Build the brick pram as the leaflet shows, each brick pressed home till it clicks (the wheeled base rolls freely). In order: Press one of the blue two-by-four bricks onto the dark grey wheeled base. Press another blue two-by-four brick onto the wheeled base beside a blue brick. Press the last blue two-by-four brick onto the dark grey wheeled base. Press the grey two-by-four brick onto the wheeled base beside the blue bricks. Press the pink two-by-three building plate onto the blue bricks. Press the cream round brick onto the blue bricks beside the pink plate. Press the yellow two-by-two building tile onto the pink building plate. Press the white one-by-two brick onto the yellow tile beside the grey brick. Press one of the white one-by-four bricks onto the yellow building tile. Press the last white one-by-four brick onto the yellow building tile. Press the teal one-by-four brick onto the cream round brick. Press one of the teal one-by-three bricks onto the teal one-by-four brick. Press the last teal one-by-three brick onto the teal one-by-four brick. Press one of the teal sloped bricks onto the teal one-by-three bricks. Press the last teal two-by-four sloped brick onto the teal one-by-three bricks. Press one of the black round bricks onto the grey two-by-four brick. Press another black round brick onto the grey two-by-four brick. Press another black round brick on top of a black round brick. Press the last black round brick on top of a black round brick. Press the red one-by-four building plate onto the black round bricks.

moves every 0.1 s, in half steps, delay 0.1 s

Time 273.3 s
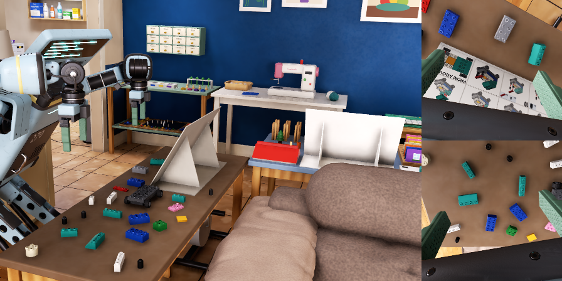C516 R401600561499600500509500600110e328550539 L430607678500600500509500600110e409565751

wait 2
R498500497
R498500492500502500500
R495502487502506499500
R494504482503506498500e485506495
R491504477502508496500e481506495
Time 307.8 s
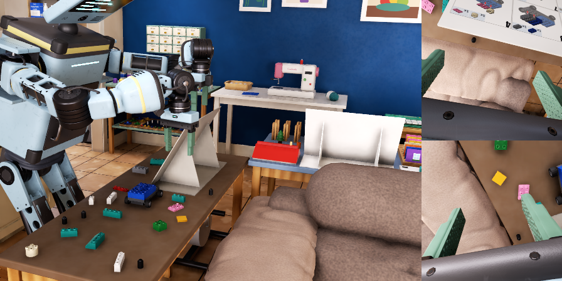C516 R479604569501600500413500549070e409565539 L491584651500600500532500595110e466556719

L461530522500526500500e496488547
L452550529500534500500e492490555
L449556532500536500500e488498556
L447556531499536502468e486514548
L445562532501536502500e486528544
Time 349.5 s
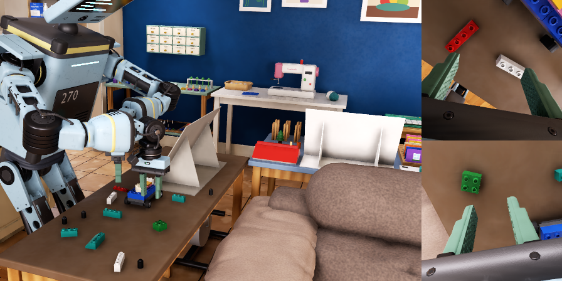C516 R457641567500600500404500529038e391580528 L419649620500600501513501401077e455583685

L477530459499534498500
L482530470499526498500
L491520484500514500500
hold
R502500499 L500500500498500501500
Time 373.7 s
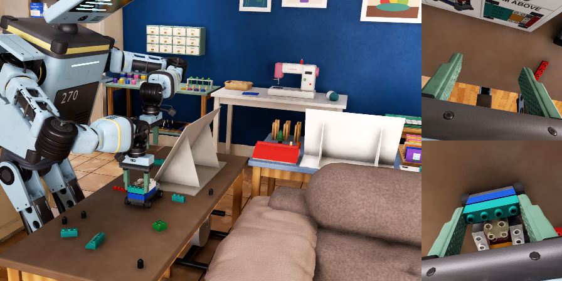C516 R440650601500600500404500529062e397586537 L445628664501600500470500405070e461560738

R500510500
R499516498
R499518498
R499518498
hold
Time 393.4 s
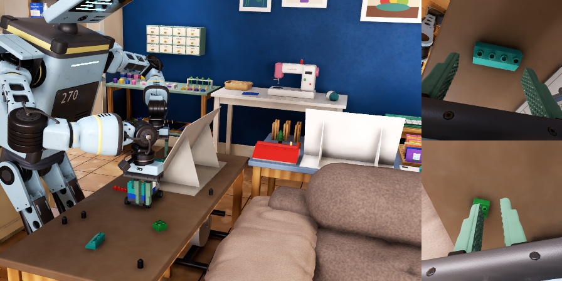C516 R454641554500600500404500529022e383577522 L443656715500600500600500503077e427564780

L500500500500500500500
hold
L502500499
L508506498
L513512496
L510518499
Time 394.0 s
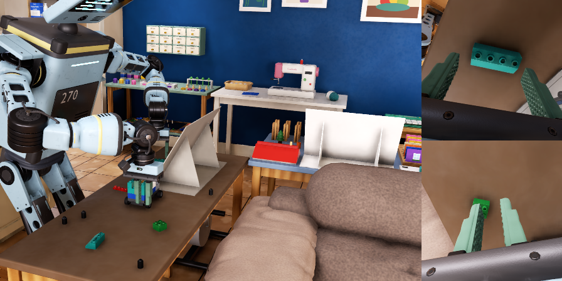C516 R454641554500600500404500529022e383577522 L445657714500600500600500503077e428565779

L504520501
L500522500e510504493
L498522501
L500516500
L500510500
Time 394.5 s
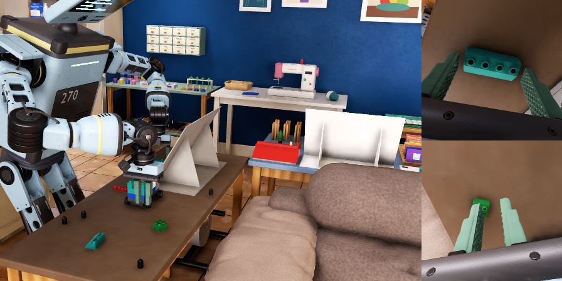C516 R454641554500600500404500529022e383577522 L445662714500600500600500503077e430566778

L500504500
hold
L500500500500500500460
L500500500500500500460
L500500500500500500460
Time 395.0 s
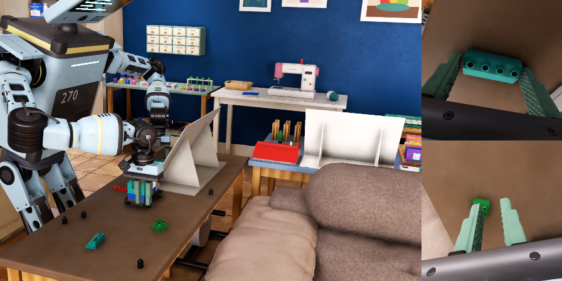C516 R454641554500600500404500529022e383577522 L445663714500600500600500503063e430567777

L500500500500500500490
L499496498500500500490
L500480494500502500490
L501466483
L498468453500504500500
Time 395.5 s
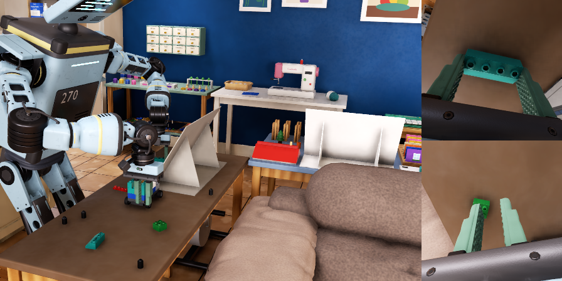C516 R454641554500600500404500529022e383577522 L445660713500600500600500502062e430566778

R500500500 L495476422500506500500
L497478407500508500500
L497478403500508500500e564528430
L497478401500508500500e563524420
L497478401500508500500e558524415
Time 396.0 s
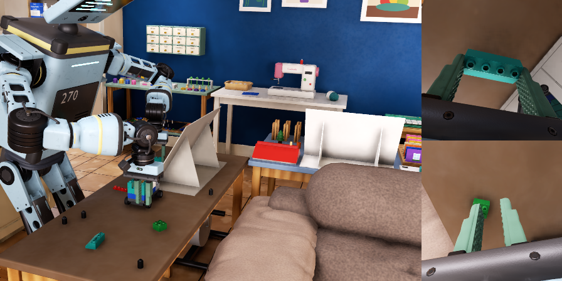C516 R454641554500600500404500529022e384577522 L444653688500600500600500495062e446573761

L497478401498508501500e551522413
L495480403498508501500e545520409
L497476403500508500500
L497476401500508500500
L495480401500508500500
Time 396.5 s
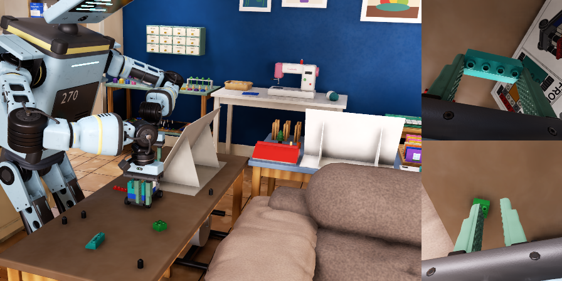C516 R454640554500600500404500529022e384577522 L443646661500600500599500487062e458578735

L497480403500508500500
L497478403500508500500
L497476401498508499500e511494400
L497478401498508499500e505490402
L497478403500508500500
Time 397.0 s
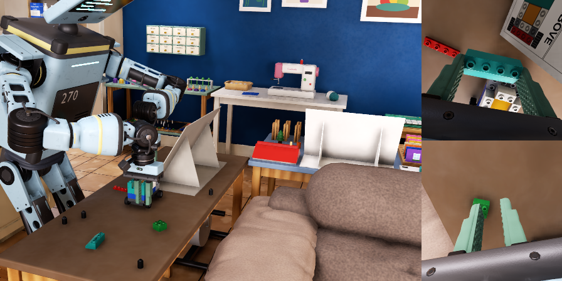C516 R454641554500600500404500529022e384577522 L442640633500600500598500480062e461578707

L497478403500508500500
L497480403498508501500
L496478405498508499500
L496482413499506498500
L498502438499504498500
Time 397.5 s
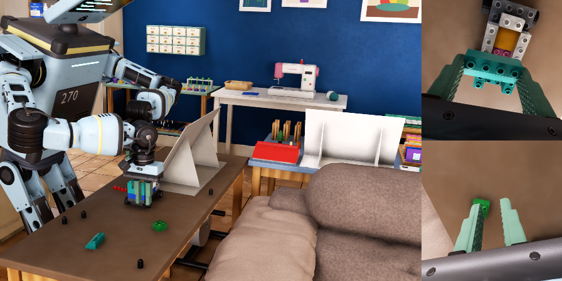C516 R454641554500600500404500529022e384577522 L441635609500600500596500473062e458576687

L498520467500504500500
L500518487
hold
hold
hold
L503504497
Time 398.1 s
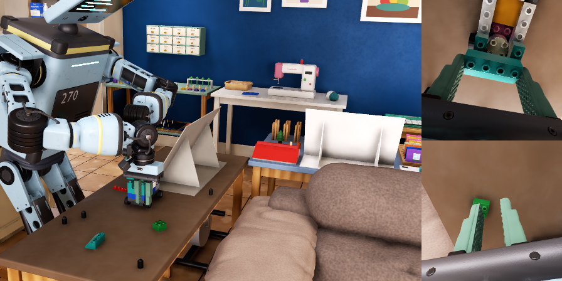C516 R454641554500600500404500529022e384577522 L441637603500600500596500471062e455577678

L506508492
L506508492
L503508497
L502508499
L500508500
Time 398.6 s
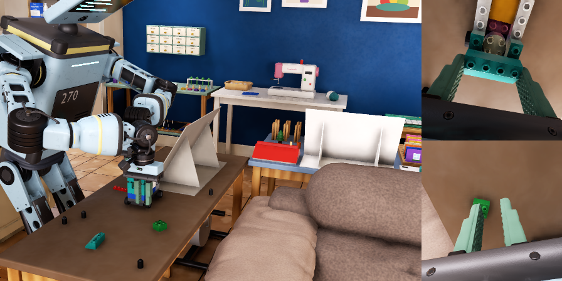C516 R454641554500600500404500529022e383577522 L442639601500600500596500471062e454578677

L500512500
L500518500
L501520502
L501520502
hold
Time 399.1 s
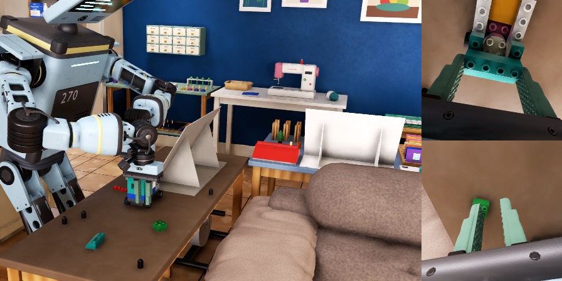C516 R454640554500600500404500529022e383577522 L442640601500600500596500471062e453578677

hold
L501510504e503498503
L501502504500500500510
L501498502500500500508
hold
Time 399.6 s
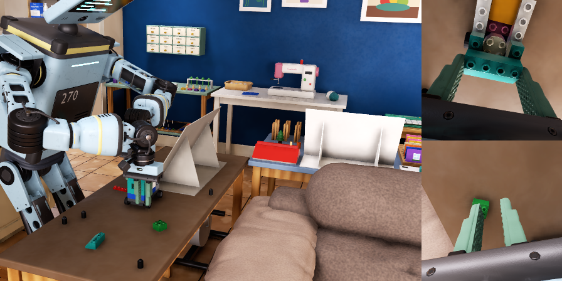C516 R454641554500600500404500529022e384577522 L442640601500600500596501471063e454578677

hold
L500496500
L500482500
L500464500
L500442500
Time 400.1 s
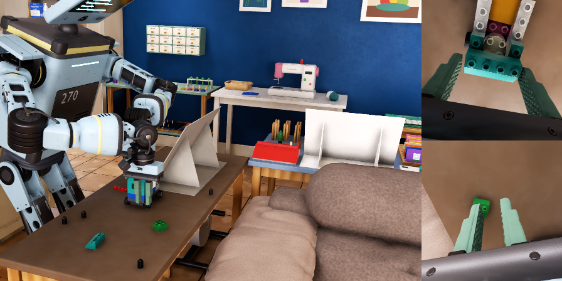C516 R454640554500600500404500529022e384577522 L442637601500600500596500471070e455576677

L500428500500500500500
L502420499
L500424500
L500436500e508462498
L500454500
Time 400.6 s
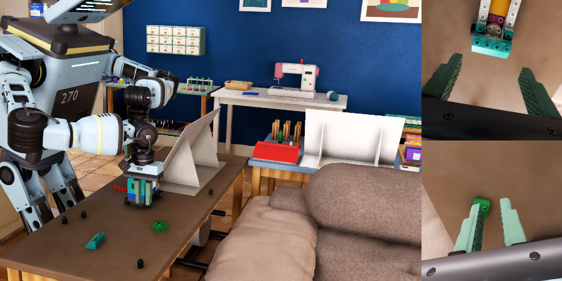C516 R454640554500600500404500529022e383577522 L442618601500600500596500471070e458566677

L500476500
hold
hold
hold
L500500500 B502502500
B509509499
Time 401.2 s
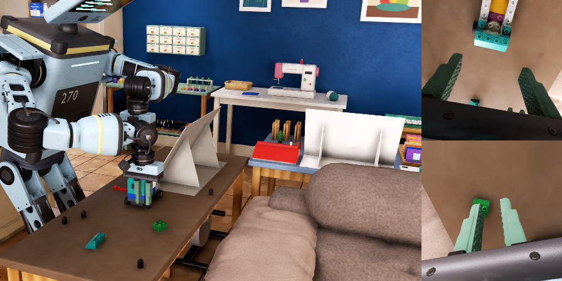C516 R454641554500600500404500529022e384577522 L442613601500600500596500471070e458564677

B517518499
B524524499
B526526498
B523523498
B515515499
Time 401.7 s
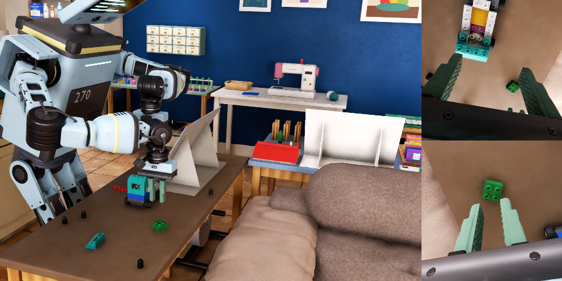C516 R466641560500600500404500529022e395577528 L454613607500600500596500471070e470564682

B506506500
hold
hold
hold
hold
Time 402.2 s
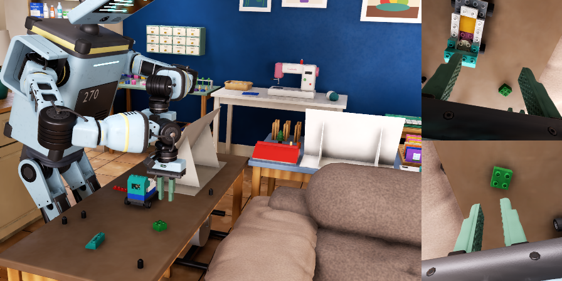C516 R470640562500600500404500529022e400577531 L458613609500600500596500470070e475564685

hold
hold
hold
R490494495500488500500 L494496514
R479490488500476500500 L489494531
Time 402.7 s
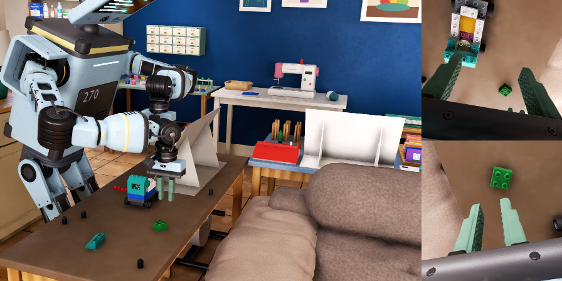C516 R470641562500600500404500529022e400577531 L458613610500600500596500470070e475564685

R469494482500470500500 L481506552
R465506482500466500500 L472524570
R464512480500466500500 L467532582
R464512480500464500500 L468534584
R464510478500464500500 L466534586
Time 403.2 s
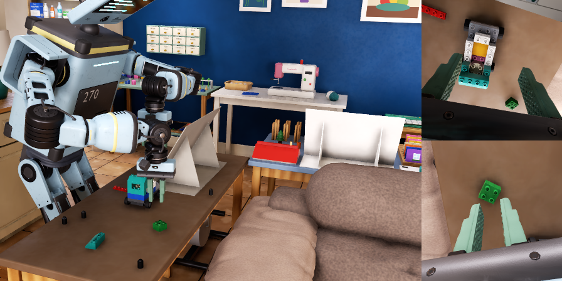C516 R462641558500600500400500502022e392575526 L453617625500600500596500470070e479568697

R464512478500466500540 L466534586
R464512480500466500540 L467532582
R462512480500464500540 L469530575
R464510480500464500533 L475524562e500510548
R464512480498466501500 L483518545e499504536
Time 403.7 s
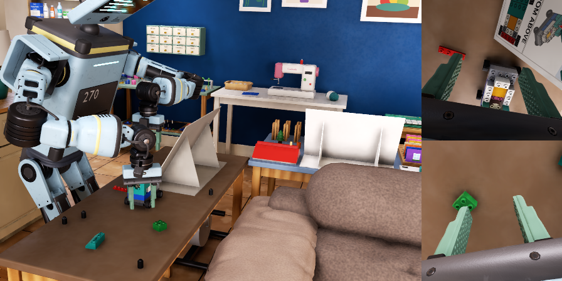C516 R452644552500600500405500468059e382573522 L444626647500600500596500470070e480575716

R464512480500466500500 L492508521
R464512478501464502500 L496502508
R464512478501464502500
R464510480500466500500
R462510480500466500500
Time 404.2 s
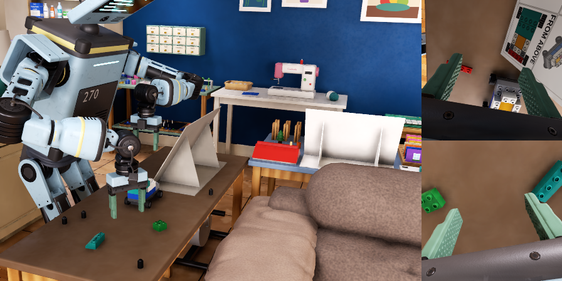C516 R442647546500600500422500438078e372570520 L441628654500600500596500470070e479576721

R462512480500464500500
R464512480500464500500
R464512478500466500500
R464512478500466500500
R464510480500466500500
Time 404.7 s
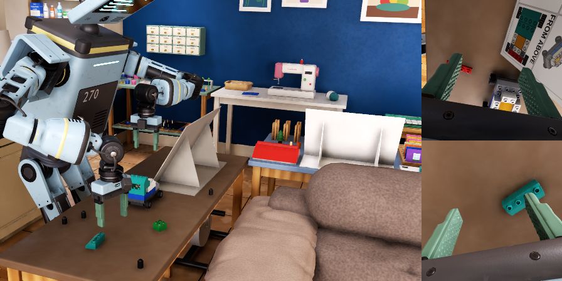C516 R431650540500600500449500414078e361566518 L441628654500600500596500470070e479576721

R464510480500464500500
R464512480500466500500
R470520484500468500500
R479524488500474500500
R489516493498484501500
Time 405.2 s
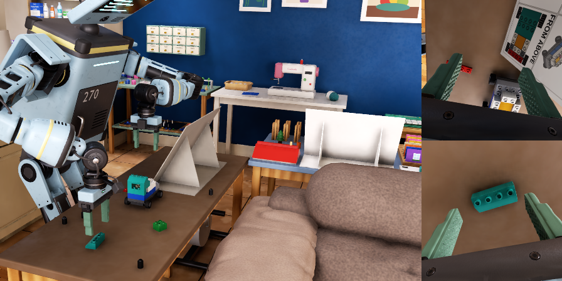C516 R422655535500600501479501402078e355563518 L441628654500600500596500470070e479576721

hold
R500500500500500500500
hold
R500502500
R503506503
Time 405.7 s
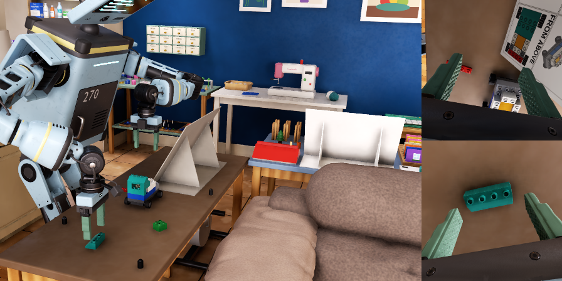C516 R421656534500600500483500401078e355564518 L441628654500600500596500470070e479576721

R506512506
R504520505
R501526502
R500526500
R499524498
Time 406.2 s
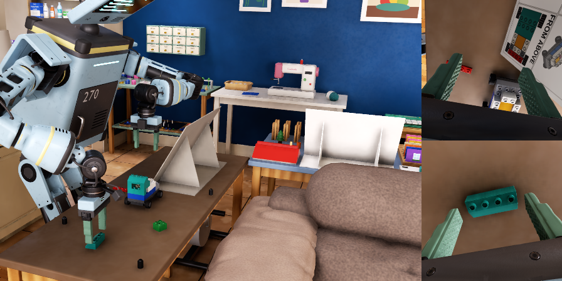C516 R422660535500600500483500401078e357566518 L441628654500600500596500470070e479576721

R500518500
R500510500
R500504500
hold
hold
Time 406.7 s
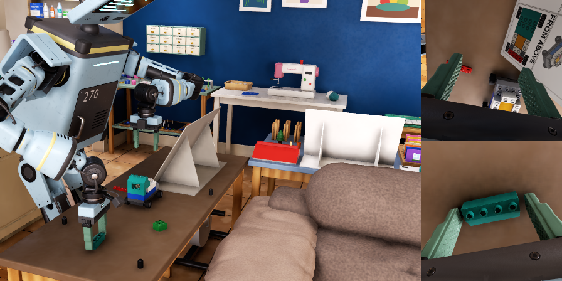C516 R422664535500600500483500401078e358568518 L441628654500600500596500470070e479576721

R500500500500500500460
R500500500500500500460
R500500500500500500460
R500500500500500500460
R500496500500502500490
R502478506500506500490
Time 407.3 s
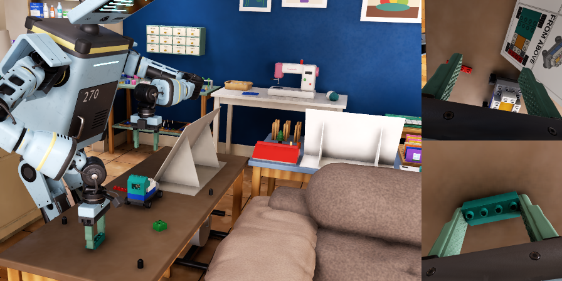C516 R422664535500600500483500401062e358568518 L441628654500600500596500470070e479576721

R505462515500514500490
R511462534500524500500e508488498
R516468550500534500500
R520472557500538500500
R519474559503538501500
